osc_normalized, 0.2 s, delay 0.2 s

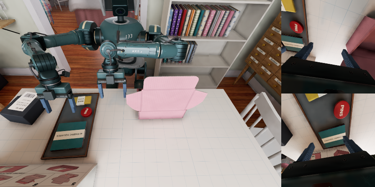R 583 -175 115, 30 4 -95, -13 99 0, 95. L 488 34 129, 30 4 -95, -14 99 0, 95. Base. Camera 882 180 584, -68 -3 -74, -8 100 3

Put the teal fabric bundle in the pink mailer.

[0.168, -0.202, -0.027, -0.010, 0.057, 0.021, -0.72, 0.260, -0.077, -0.054, -0.002, 0.053, 0.027, -0.73, 0.000, 0.000, 0.000]
